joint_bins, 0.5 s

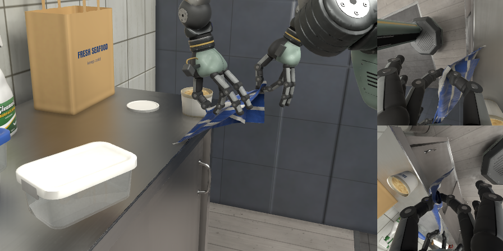R joints 102 8 -95 106 -62 -4 -30, 463 160 114, 19 39 -90, -74 -55 -39, 0, tips 0 -13 145, 23 77 145, 0 3 146, -23 77 145. L joints 143 -8 134 132 42 34 17, 328 358 105, -17 -22 -96, 77 58 -26, 0, tips 0 19 146, 23 -78 145, 0 2 146, -23 -78 145. Torso joints 735. Camera -588 734 423, 89 -30 -35, -31 -95 3

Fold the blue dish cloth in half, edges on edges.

142 131 116 123 125 154 97 0 128 128 128 128 128 128 128 128 128 128 128 128 137 113 149 150 133 123 180 0 128 128 127 128 128 128 128 127 129 128 128 128 128
